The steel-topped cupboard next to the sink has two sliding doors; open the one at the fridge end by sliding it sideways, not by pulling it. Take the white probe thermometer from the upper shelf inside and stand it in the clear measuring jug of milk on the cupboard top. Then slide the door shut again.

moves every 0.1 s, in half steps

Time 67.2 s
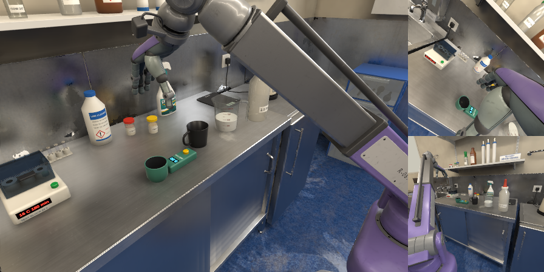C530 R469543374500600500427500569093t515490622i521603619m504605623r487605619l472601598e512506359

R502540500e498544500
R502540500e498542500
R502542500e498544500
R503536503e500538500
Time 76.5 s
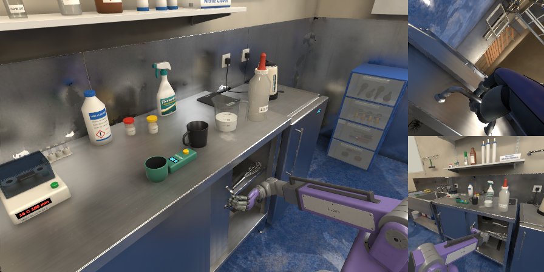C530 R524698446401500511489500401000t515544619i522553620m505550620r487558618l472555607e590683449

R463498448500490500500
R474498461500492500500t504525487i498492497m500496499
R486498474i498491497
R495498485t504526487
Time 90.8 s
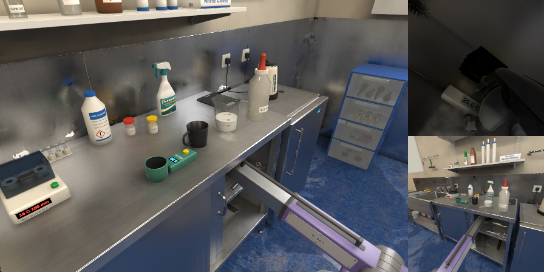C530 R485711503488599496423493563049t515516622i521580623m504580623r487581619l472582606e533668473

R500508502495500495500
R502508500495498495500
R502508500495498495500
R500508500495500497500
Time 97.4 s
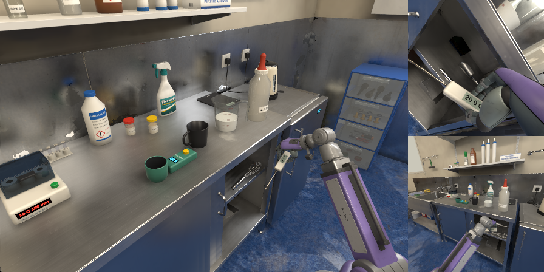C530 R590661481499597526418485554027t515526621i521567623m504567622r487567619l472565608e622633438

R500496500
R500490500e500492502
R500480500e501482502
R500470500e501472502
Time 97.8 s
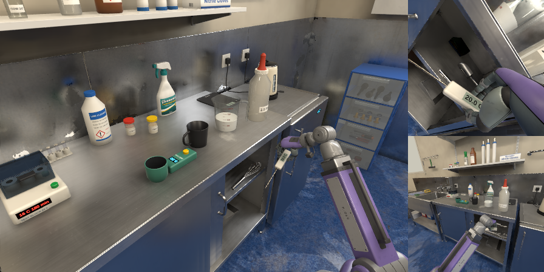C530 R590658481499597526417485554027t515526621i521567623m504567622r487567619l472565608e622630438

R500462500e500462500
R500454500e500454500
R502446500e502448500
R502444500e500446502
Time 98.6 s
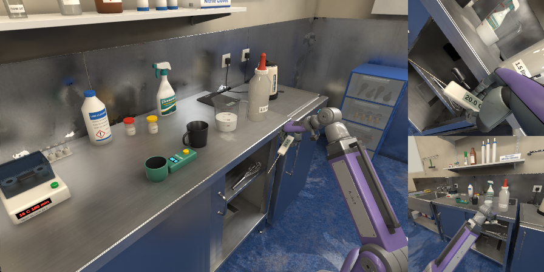C530 R590638481499597526418485554027t515526621i521567623m504567622r487567619l472565608e622611438

R500450500e500452502
R502452500e501454502
R502454500e500454500
R500454500e500456502
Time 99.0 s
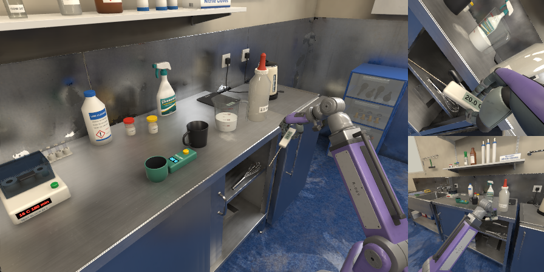C530 R590628481499597526418485554027t515526621i521567623m504567622r487567619l472565608e622601438

R500454500e501456502
R500456500e502456500
R500454500e500454500
R500450500e500452502
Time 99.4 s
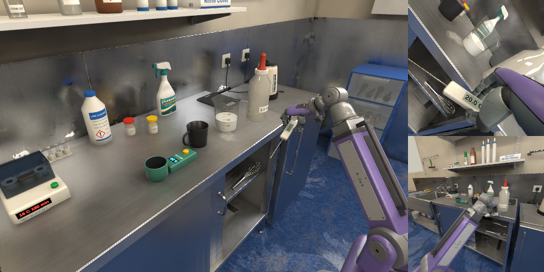C530 R590618481499597526418485554027t515526621i521567623m504567622r487567619l472565608e622591438

R502452500e500452500
R502454500e500454500
R500454500e500454500
R500454500e500454500
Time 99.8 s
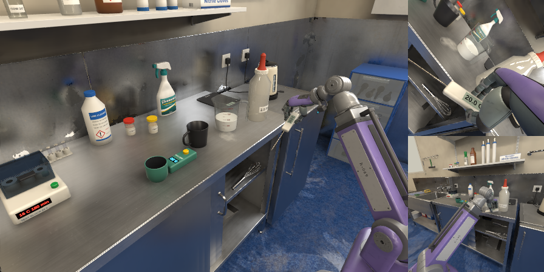C530 R590608481499597526418485554027t515526621i521567623m504567622r487567619l472565608e622581438

R500458500e502458500
R500464498e502464499
R500474498e502474499
R502482500
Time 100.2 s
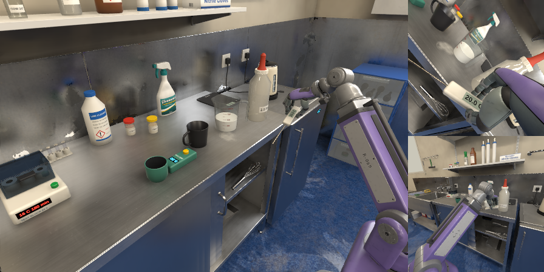C530 R590602481499597526418485554027t515526621i521567623m504567622r487567619l472565608e622574438

hold
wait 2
R500498500
Ri500486497r500498500l500499500
R496490499502498499500
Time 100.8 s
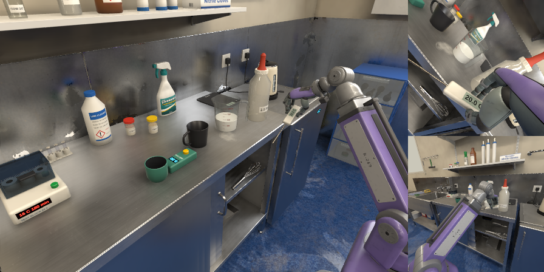C530 R590601481499597526418485554027t515525621i521567623m504567622r487567619l472565608e622573438

R485462501510496494500
R473436502517494488500
R457418508522492485500i500487497r500496499l501498500
R443410513526490484500
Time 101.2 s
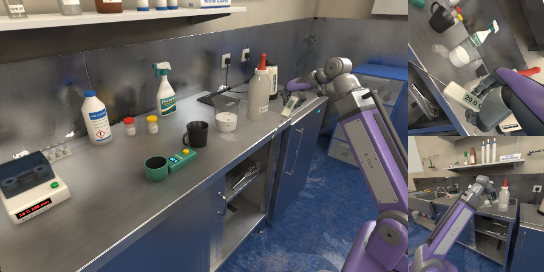C530 R585590482505593536414486549027t515525621i521567623m504567622r487567620l473565608e615563437

R431408521527490482500
R425412523527490482500t500521494l499500500
R421414529526490484500
R419416528528490484500
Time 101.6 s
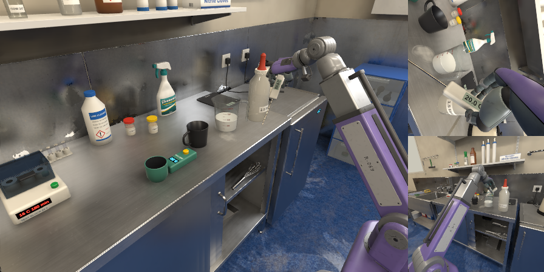C530 R570571488514583554409489541027t515525622i522567623m504567622r487567620l472565608e599548438

R417416530528490484500
R417420530528490484500
R415424531528490484500
R412428533531490483500
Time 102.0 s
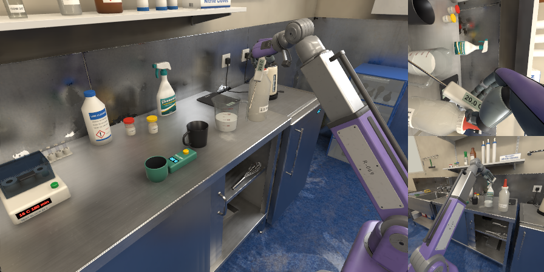C530 R552553495520568570406494532027t515525622i522567623m504567622r487567620l472565608e581536440

R409438536535490482500t501521493l501499500
R409452538538490480500
R411468536535490482500
R422480533531490483500
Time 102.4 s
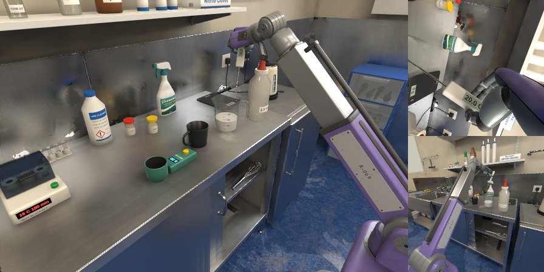C530 R532542504523545586403501525027t515525622i522567623m504567622r487567619l473564608e562532443

R442492527526492488500
R462498520518494492500
R483500510
hold
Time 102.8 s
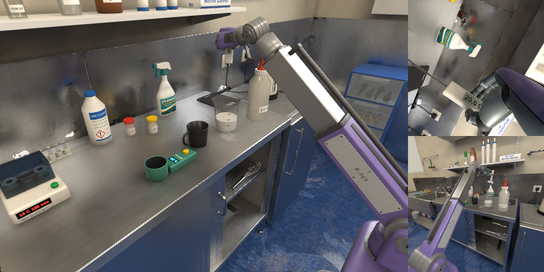C530 R522540508522532592403505522027t515525622i522567623m504567622r487567619l473564608e553535445

R504498499502500500500
hold
Rm500495499r501496499l499500500
hold
hold
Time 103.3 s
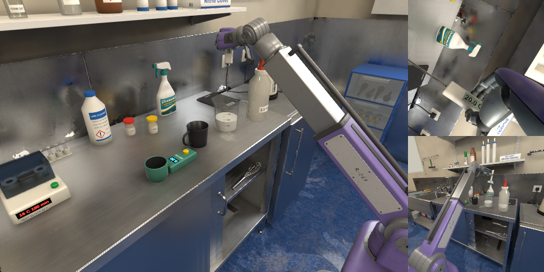C530 R523540508522531592403505522027t515525622i522567623m504567623r487567619l473565608e554536445

R506498501
hold
hold
hold
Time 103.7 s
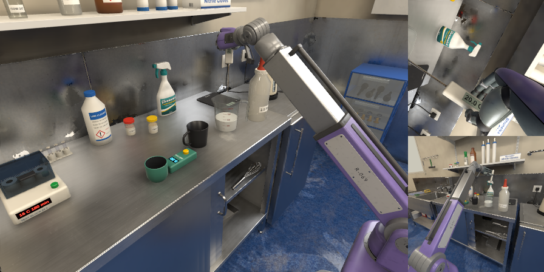C530 R523540508522531592403505522027t515525622i522567623m504567623r488567619l472565608e554536445

R503522497
R503546495500500502500
R504566493
R504572493499500504500
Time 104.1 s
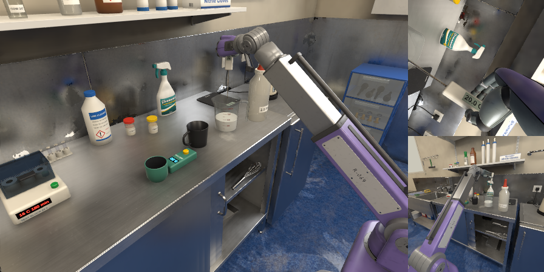C530 R523549508522531592402504522027t515525622i522567623m504567623r488567619l472565608e555544444

R505574495495502503500
R504570501493502504500
R505568505489500504500
R504564507485500503500
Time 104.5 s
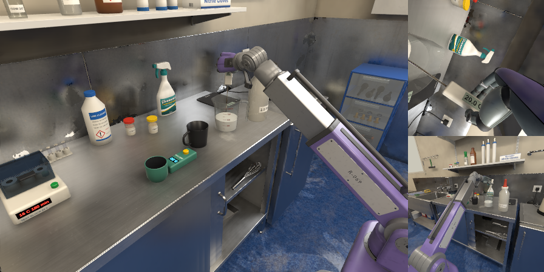C530 R524565507522536591403503522027t515525622i522567623m504567623r488567619l472565608e556556444

R504558509483500504500
R504556509483500504500
R506550510485500503500
R504544509487500503500t502521493r500497499l501500500
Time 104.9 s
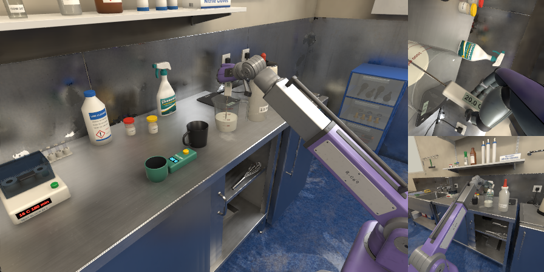C530 R524578509521547586403503522027t515525622i522567623m504567623r488567619l472565608e557563447

R504532507489500504500
R505522505493500503500
R504510501496500501500
R502502500
